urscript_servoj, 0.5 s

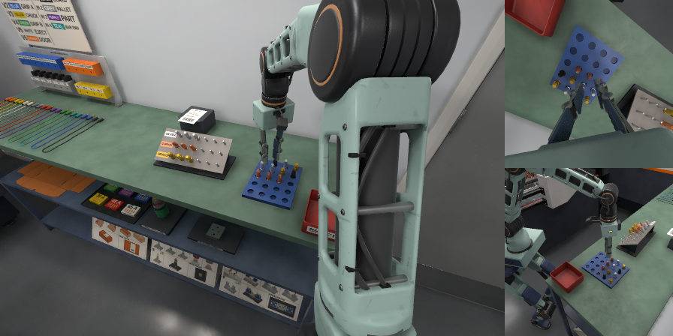R joints 5 24 5 90 -3 64 -17, 554 -17 117, 4 -1 -100, -30 95 -3, 27. Torso joints 298. Base. Camera 3 122 562, 74 -11 -66, -15 -99 0
servoj([0.0895, 0.4226, 0.0875, 1.5672, -0.0561, 1.1106, -0.2956])
rq_move(205)
set_torso([0.298])
set_base([0.000, 0.000, 0.0000])

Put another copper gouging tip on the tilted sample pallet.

servoj([0.1539, 0.4566, 0.0711, 1.6275, -0.0320, 1.0619, -0.3595])
set_base([0.000, 0.000, 0.0002])
